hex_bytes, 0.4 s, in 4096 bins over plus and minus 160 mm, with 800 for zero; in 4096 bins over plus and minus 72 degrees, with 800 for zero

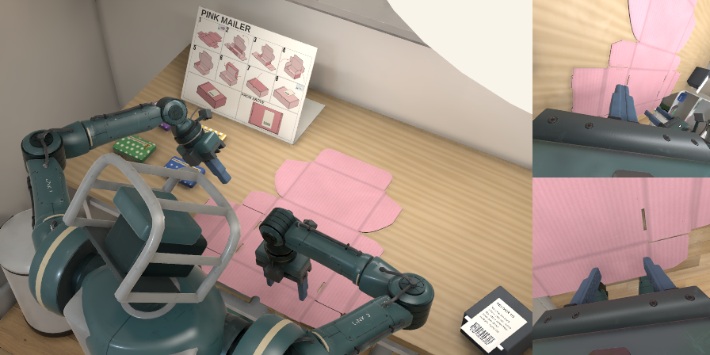R -27 1539 1079, 5 100 -1, 84 -5 -53, 71. L -168 1482 1357, 52 81 -26, 68 -58 -44, 0. Base. Camera 2340, -3 74 67, 100 5 0

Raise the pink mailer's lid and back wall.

6C17A98AA7E17F07FB375BD173F96A52F951766FF0800800800
